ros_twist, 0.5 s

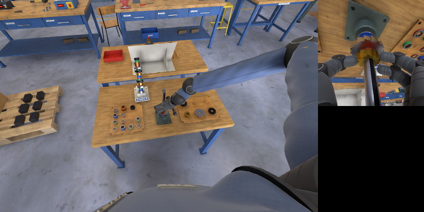R 711 -153 121, 42 27 -87, -30 94 15, 41, tips 0 -39 162, 15 25 159, -15 24 159. Base. Head -11 52. Camera 131 -22 930, 60 -11 -79, -18 -98 0

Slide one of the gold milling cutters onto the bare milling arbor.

twist: {linear: {x: 0.000, y: 0.000, z: 0.000}, angular: {x: 0.00, y: 0.00, z: 0.00}}
gripper: {position: 0.053}
thumb: {thumb_x: 0.000, thumb_y: -0.020, thumb_z: 0.021}
index: {index_x: 0.000, index_y: 0.026, index_z: 0.010}
middle: {middle_x: 0.000, middle_y: 0.024, middle_z: 0.010}
cmd_vel: {linear: {x: 0.000, y: 0.000}, angular: {z: 0.000}}
head: {pan: 0.00, tilt: 0.00}
